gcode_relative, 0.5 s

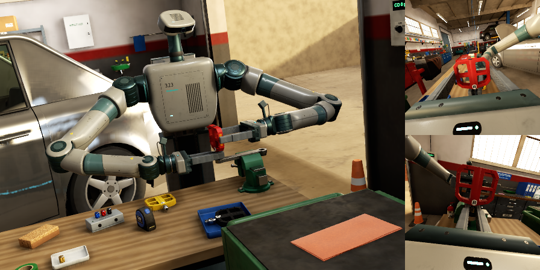R 499 52 960, -1 100 0, 100 1 1, 18. L 499 50 1026, 14 -99 0, -99 -14 0, 99. Base. Camera 2030 -235 1398, -96 15 -22, 18 97 -13

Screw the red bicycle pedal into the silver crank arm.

T1 G91 G1 X2.3 Y0.6 Z-1.2 A-0.2 B0.0 C-35.7 S0.4
T2 G91 G1 X0.2 Y0.4 Z-0.1 A0.0 B0.0 C0.0 S89.5
M100 (base) 0.0 0.2 0.0
